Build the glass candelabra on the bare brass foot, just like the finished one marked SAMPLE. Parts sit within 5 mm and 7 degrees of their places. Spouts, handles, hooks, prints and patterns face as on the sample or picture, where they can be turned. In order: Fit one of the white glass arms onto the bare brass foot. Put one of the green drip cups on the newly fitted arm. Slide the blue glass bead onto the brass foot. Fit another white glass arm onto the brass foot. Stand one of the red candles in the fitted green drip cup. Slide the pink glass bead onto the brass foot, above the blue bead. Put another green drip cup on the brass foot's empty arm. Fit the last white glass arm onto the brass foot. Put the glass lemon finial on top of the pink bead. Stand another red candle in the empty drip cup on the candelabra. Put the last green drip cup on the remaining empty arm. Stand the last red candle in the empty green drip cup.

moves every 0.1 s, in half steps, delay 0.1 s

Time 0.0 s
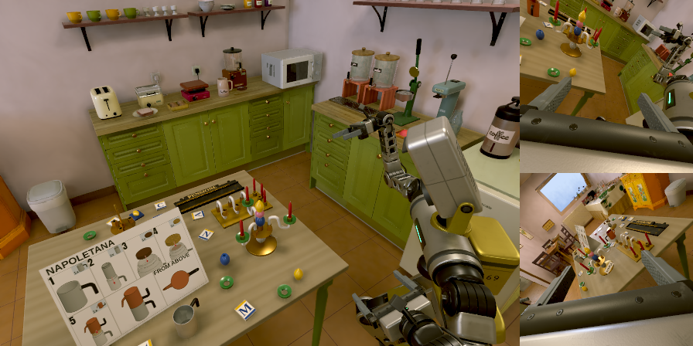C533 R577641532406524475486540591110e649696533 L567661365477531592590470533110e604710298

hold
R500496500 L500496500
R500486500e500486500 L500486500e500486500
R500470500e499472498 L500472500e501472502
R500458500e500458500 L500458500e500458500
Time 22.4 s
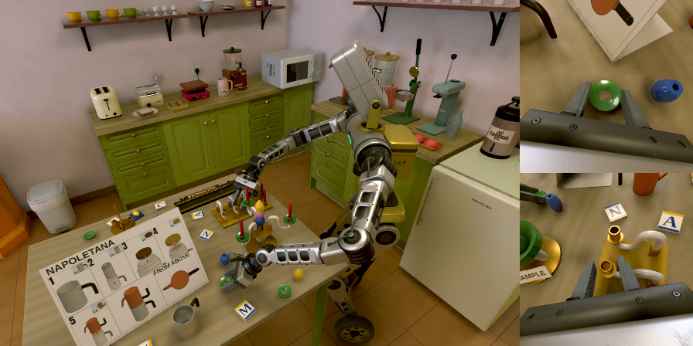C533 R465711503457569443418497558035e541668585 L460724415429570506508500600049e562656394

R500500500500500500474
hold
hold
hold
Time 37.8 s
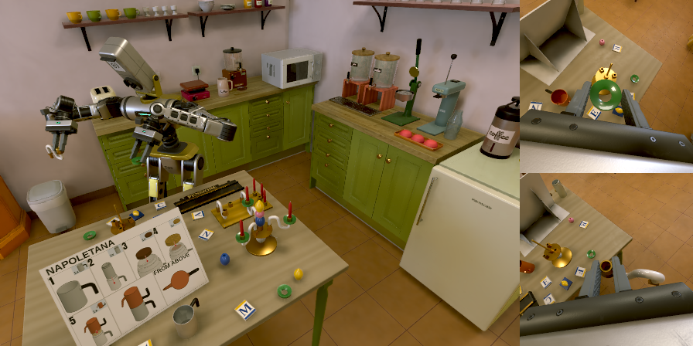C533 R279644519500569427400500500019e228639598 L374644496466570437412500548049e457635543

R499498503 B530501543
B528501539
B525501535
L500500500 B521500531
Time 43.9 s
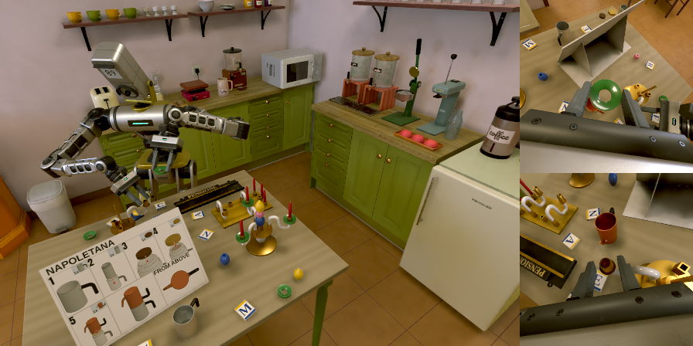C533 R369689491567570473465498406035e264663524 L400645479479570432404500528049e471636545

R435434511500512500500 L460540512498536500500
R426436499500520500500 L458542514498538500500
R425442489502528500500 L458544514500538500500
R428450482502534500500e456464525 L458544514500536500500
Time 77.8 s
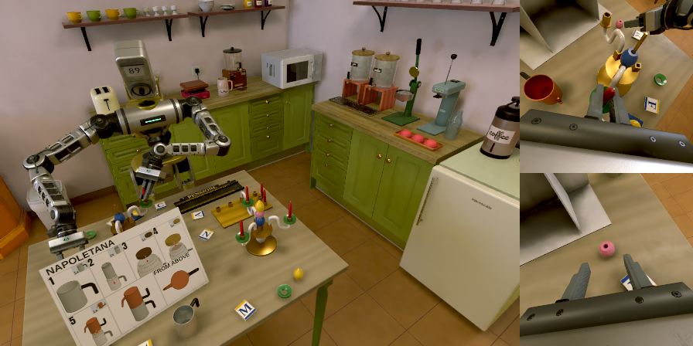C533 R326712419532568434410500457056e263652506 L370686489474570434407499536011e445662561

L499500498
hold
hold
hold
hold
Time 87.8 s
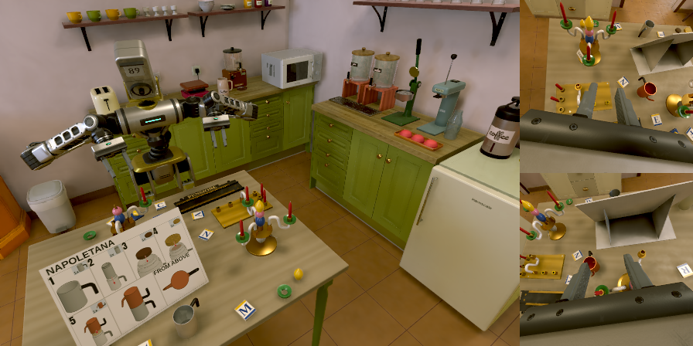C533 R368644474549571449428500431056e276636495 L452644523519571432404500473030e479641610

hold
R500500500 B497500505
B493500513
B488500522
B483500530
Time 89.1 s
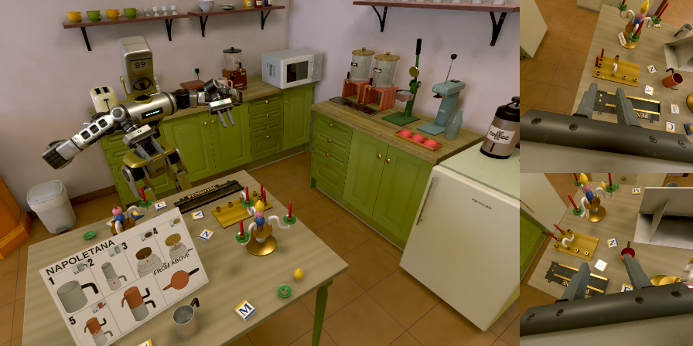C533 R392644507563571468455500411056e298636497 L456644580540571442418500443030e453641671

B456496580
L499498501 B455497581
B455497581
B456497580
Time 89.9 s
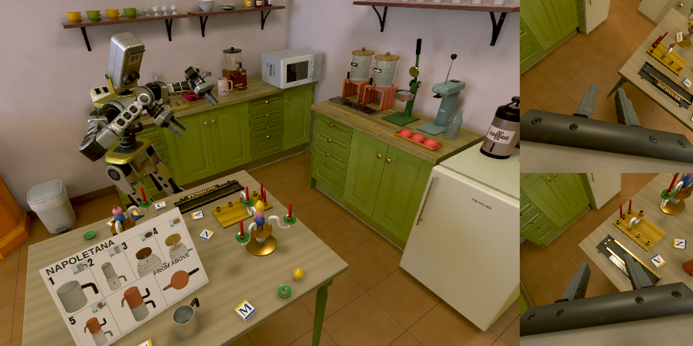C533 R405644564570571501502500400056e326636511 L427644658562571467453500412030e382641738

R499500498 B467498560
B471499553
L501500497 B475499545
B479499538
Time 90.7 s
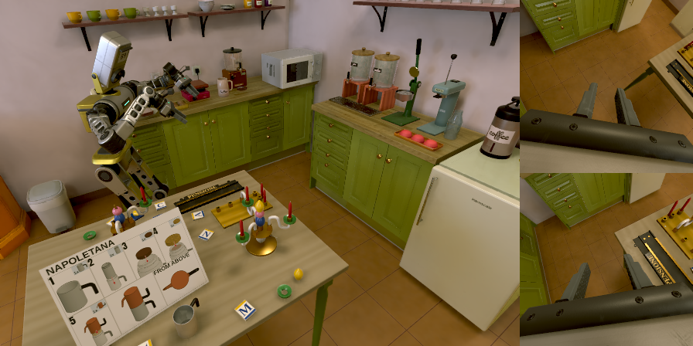C533 R399644597567571521529500404056e338636525 L394644694569571486480500402030e330641758

hold
hold
hold
hold
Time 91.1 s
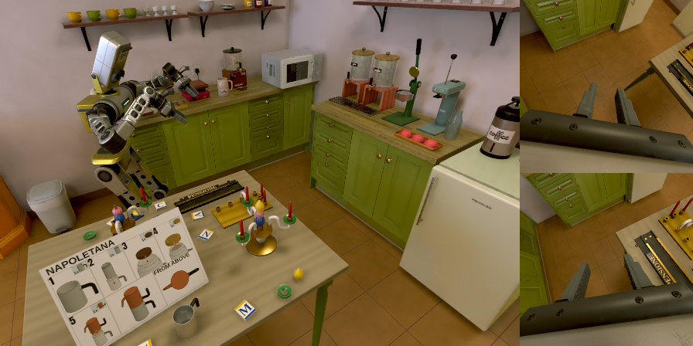C533 R399644597567571521530500405056e338636525 L394644694569571486480500402030e329641758

hold
hold
B504500502
B512500506
B522500511
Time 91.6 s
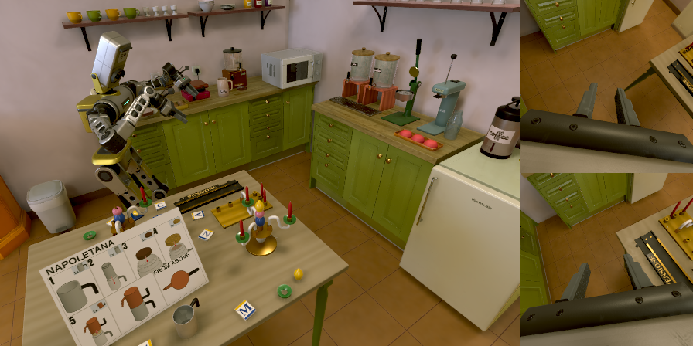C533 R400644598567571521530500405056e339636525 L394644695569571486481500402030e329641759

B531500516
B540501521
B548501525
L502502502 B554502529
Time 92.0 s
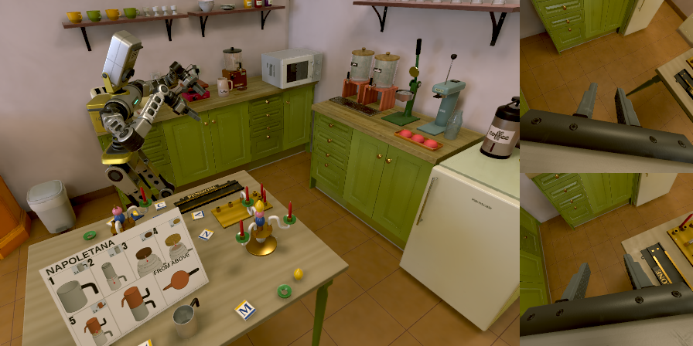C533 R416644605566571525535500406056e357636529 L406644702570571490486500401030e336641762

R502502502 B560502531
B564502533
R502500502 B567502535
B568502536
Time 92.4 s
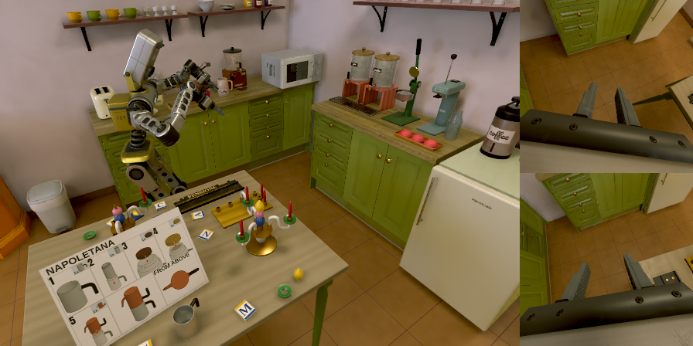C533 R446644622563571531544500410056e392636539 L426644717570571497496500400030e350641769

B568502536
B566502535
B563502533
B559502531
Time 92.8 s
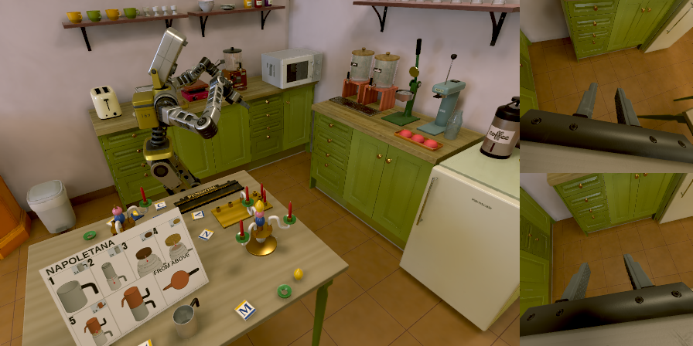C533 R477644643559571538554500416056e432636555 L447644735570571504506500400030e365641779

B554502528
B547501525
B539501521
B530501516
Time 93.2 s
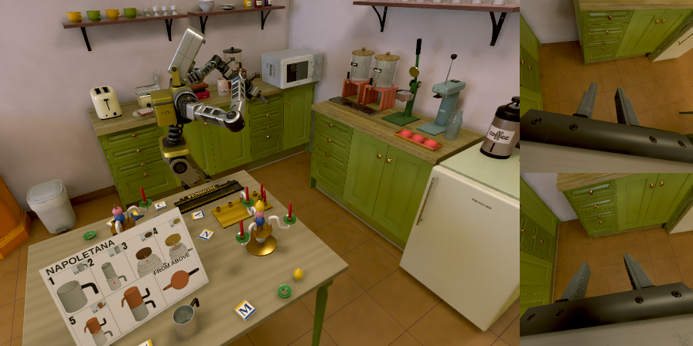C533 R499644662556571543560500420056e463636572 L461644751569571510515500401030e377641788

R496498497 B521500511
B512500506
hold
hold
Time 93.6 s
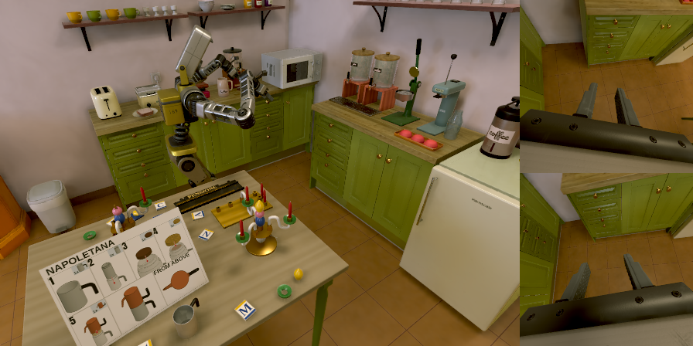C533 R506644668555571544563500422056e475636579 L466644757569571512518500402030e381641793

hold
hold
R502502500
hold
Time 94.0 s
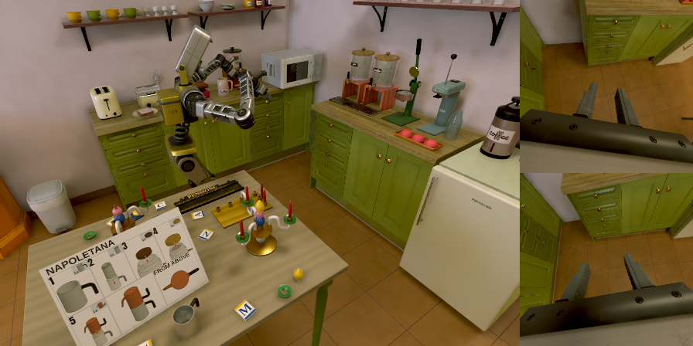C533 R505644668555571544563500422056e475636579 L465644757569571512517500402030e381641793

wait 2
B501500499
B504500497
B508500494
B512500491
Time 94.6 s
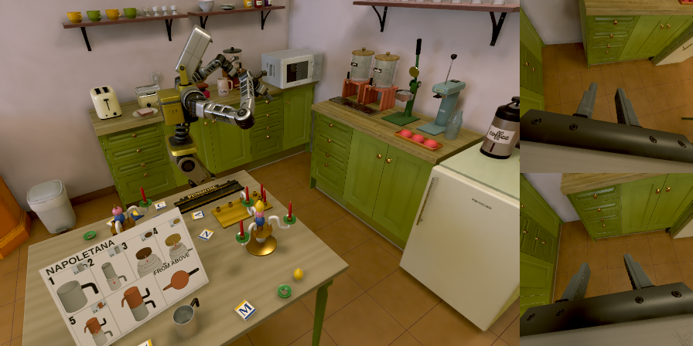C533 R506644668555571544562500422056e475636579 L466644757569571512517500401030e382641793

B515500488
B518500485
B522500483
B525499481
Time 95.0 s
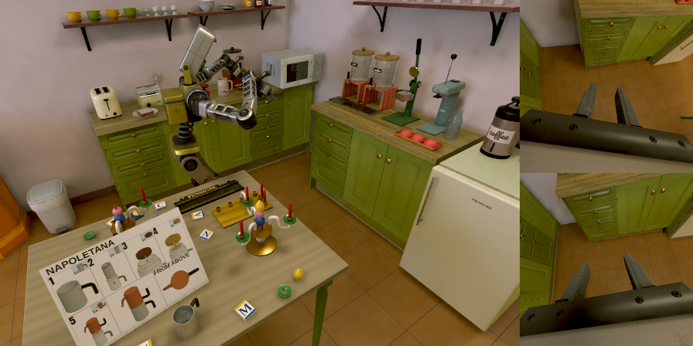C533 R512644666557571542560500420056e478636578 L475644756570571510514500401030e393641795

B528499478
R500500498 B531499475
B534499473
B537499471
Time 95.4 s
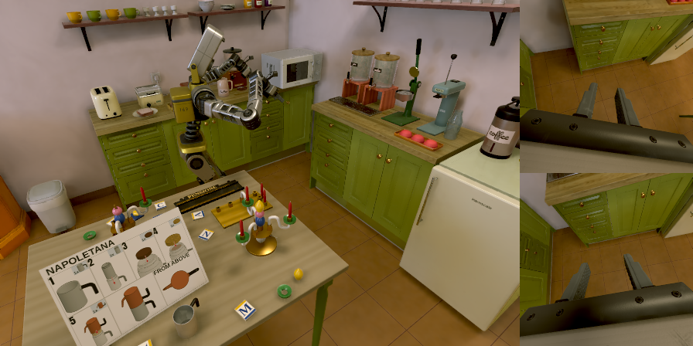C533 R523644661559571538554500416056e483636576 L492644754570571505507500400030e412641798

L502500498 B540499469
B543499466
B546499464
B549498462
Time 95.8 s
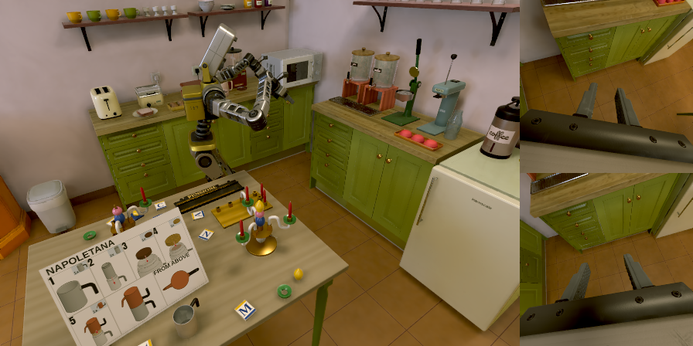C533 R538644654563571532546500411056e491636573 L516644749570571498498500400030e441641801

B551498460
B554498457
B556498455
B558497454
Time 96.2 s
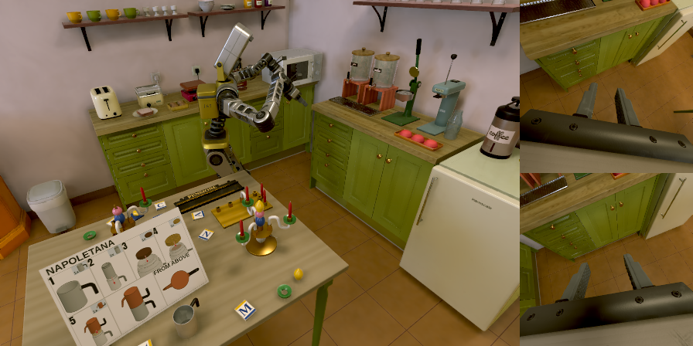C533 R556644643566571525535500406056e499636568 L547644739570571490485500401030e479641800

B560497453
B563497451
B565497449
B566497448
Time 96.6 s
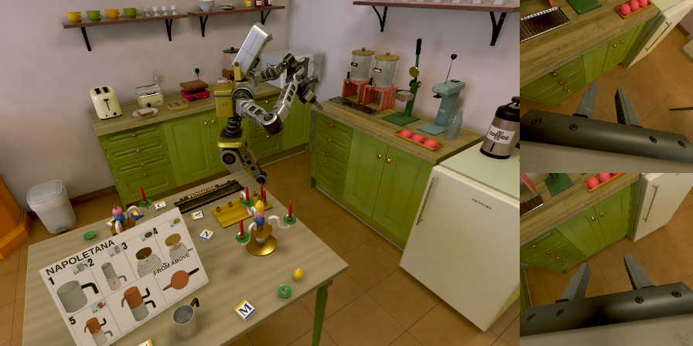C533 R576644626569571515521500402056e509636560 L581644723567571480471500404030e522641793

B567497447
R499500498 B569497446
B571496444
B572496443
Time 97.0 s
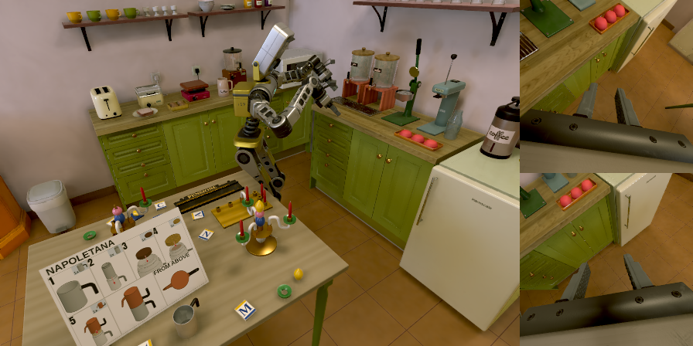C533 R593644608570571505507500400056e518636550 L611644703564571470458500409030e569641778

B573496443
L499500498 B574496442
B574496441
B575496441
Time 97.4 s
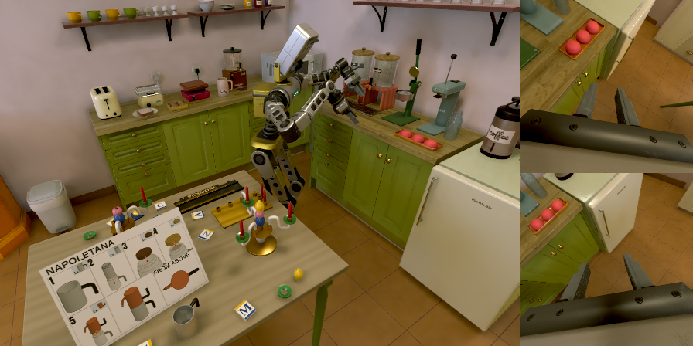C533 R612644578570571491487500401056e526636538 L648644668557571459441500419030e616641753

B575496441
B576496440
B576496440
B576496440
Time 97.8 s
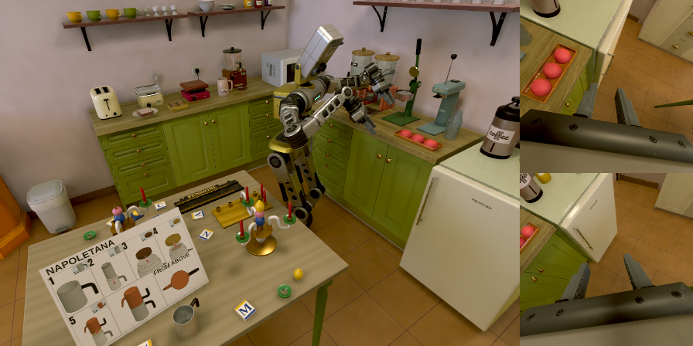C533 R624644548567571479469500405056e532636524 L676644630548571449427500431030e660641719

B576496440
B575496441
B575496441
B574496442
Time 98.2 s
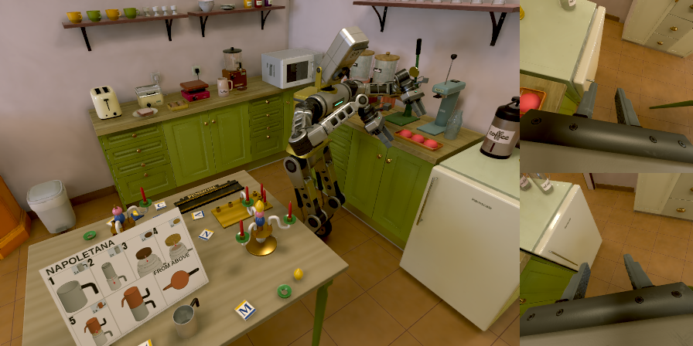C533 R630644516562571467453500412056e536636509 L696644587538571441416500446030e697641678

B574496442
B573496443
B571496443
B570496445
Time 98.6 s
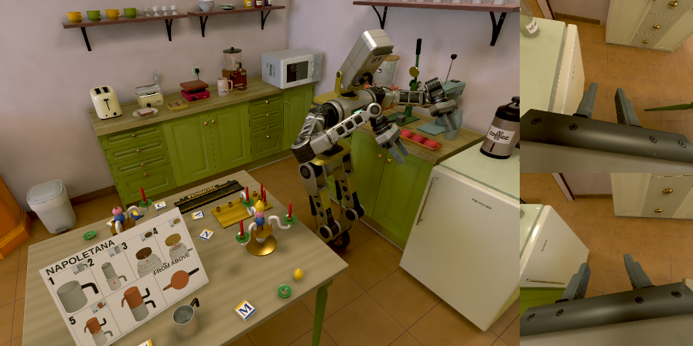C533 R630644484555571456438500422056e536636494 L708644542527571435408500461030e725641632

B569497446
B567497447
B565497448
B564497450
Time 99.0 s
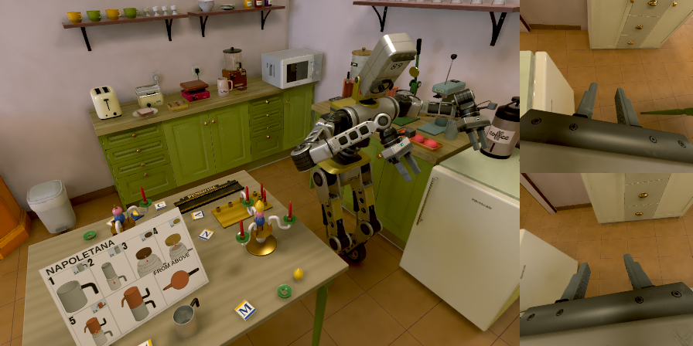C533 R626644455547571448426500433056e535636480 L712644499516571432403500477030e743641585

B562497451
B560497453
B558498454
B556498456
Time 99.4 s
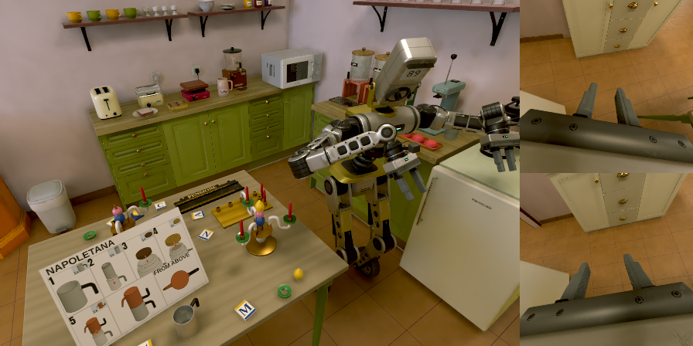C533 R618644432540571442417500444056e531636468 L710644465507571430400500490030e753641540

B553498458
B550498461
B548498462
B546498464
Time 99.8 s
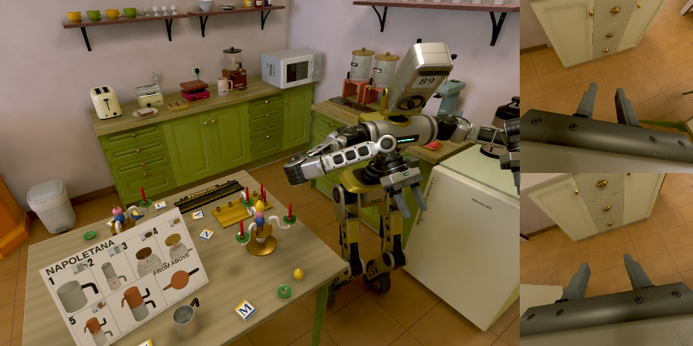C533 R607644409531571437410500456056e526636458 L702644428496571430400500505030e756641501

B543499467
B539499469
L502498502 B536499471
B533499474
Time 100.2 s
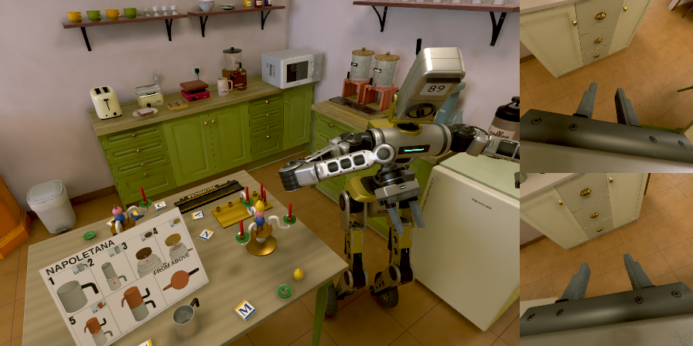C533 R597644393524571434406500466056e522636451 L693644402489571431401500515030e754641470

R500500500 B531500476
B527500478
L500500502 B524500481
B521499484
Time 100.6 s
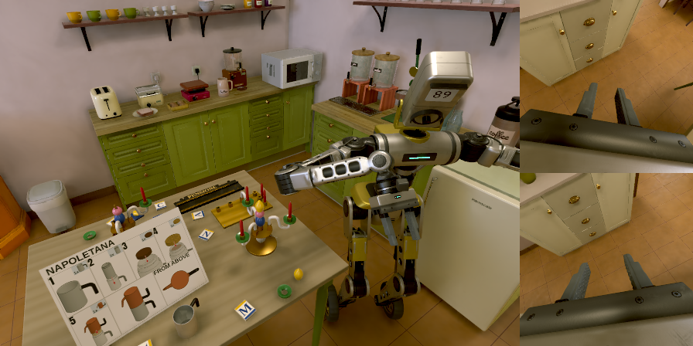C533 R589644384520571432404500472056e518636446 L687644386485571432402500522030e752641447

R502500500 L500500502 B518499487
B514500489
B510500491
B507500494
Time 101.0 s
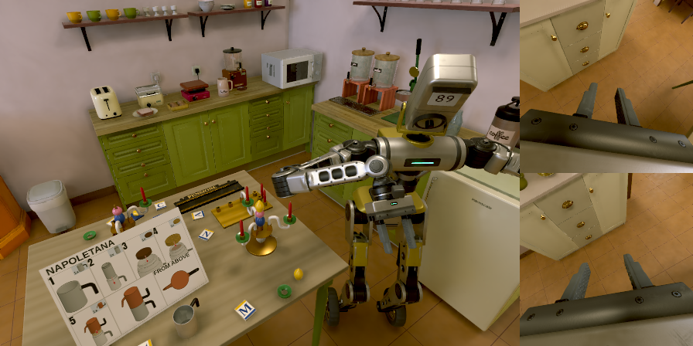C533 R583644377516571432403500477056e516636443 L680644374481571432404500527030e749641435

hold
hold
hold
hold
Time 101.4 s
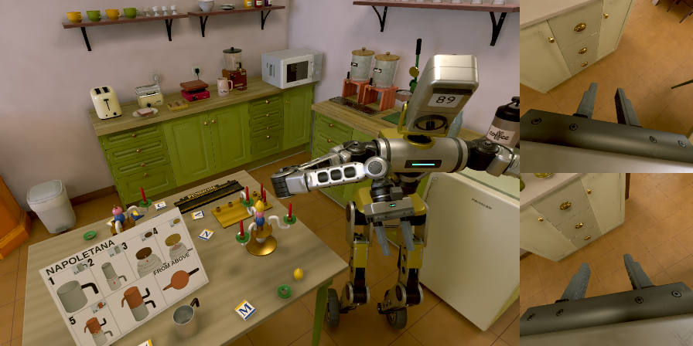C533 R582644375515571431402500478056e515636442 L679644372480571433404500528030e749641432

hold
hold
B499500495
B499500487
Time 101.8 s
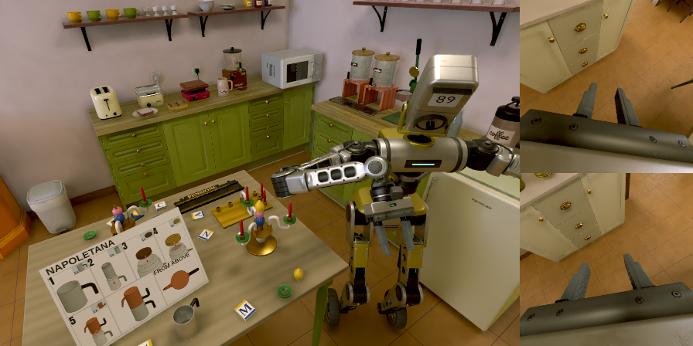C533 R582644376515571431402500478056e515636442 L679644372480571433404500528030e749641432

B498500478
R498500501 B497500469
L498500501 B495500461
B495500453
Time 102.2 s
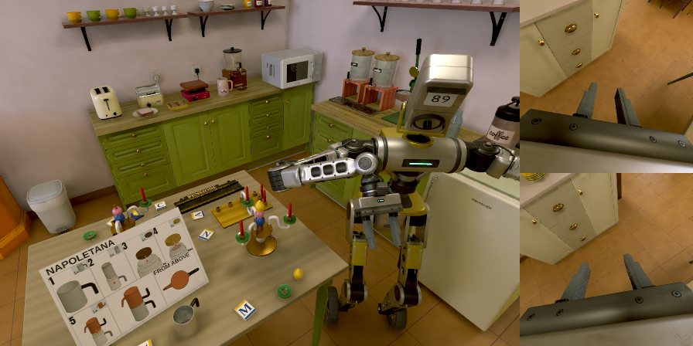C533 R573644381510571430401500486056e513636451 L670644370475571434406500535030e745641426

R498500501 B494500445
L499500498 B493501438
B493501433
L498498501 B492501429
